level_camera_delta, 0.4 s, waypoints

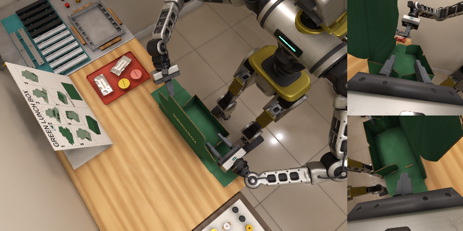R -4 940 467, 28 78 -56, -89 -1 -46, 0. L 173 961 259, -64 7 77, 77 0 64, 51. Base. Camera 1038, 0 93 36, 100 0 0

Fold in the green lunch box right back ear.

R422534493491510496500 L501511498498499499501
